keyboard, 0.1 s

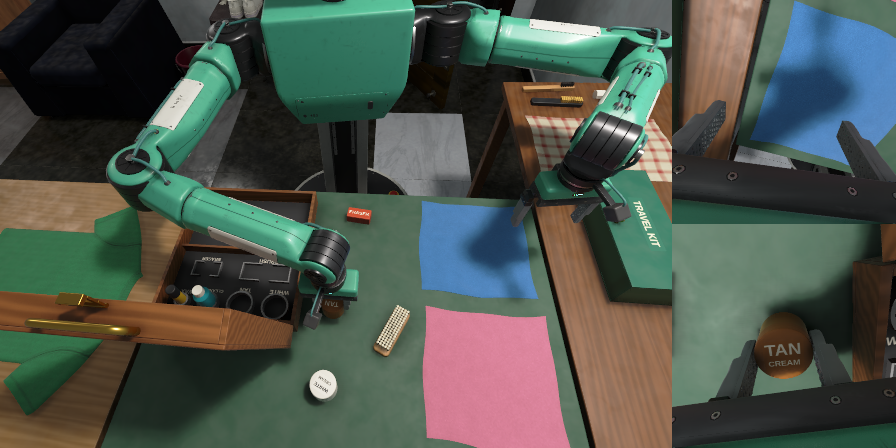R -54 734 289, -1 100 0, -99 -1 10, 50. L 385 616 409, 0 100 1, -100 0 -3, 110. Base. Camera 767, -5 83 56, 100 6 0

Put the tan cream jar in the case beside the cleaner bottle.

R> a4 r11 x6
